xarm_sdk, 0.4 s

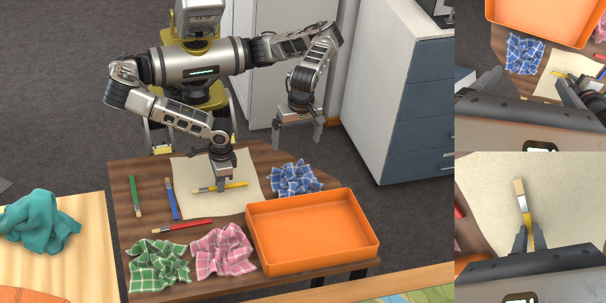R 446 -30 816, 0 0 -100, -100 4 0, 13. L 503 168 995, 0 0 -100, 0 -100 0, 110. Base. Camera 1727 -407 2164, -71 22 -67, 28 96 2
right.set_servo_cartesian([445.8, -30.2, 816.4, -179.9, 0.0, -92.4])
right.set_gripper_position(102)
left.set_servo_cartesian([502.5, 168.2, 995.1, 180.0, 0.0, 0.0])
left.set_gripper_position(850)
base.move(0.0, 0.0, 0.0)

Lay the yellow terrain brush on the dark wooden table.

right.set_servo_cartesian([446.3, -30.2, 816.5, -179.9, 0.0, -92.8])
right.set_gripper_position(202)
left.set_servo_cartesian([502.6, 168.3, 995.1, 180.0, 0.0, 0.0])
base.move(-0.1, 0.0, 0.0)
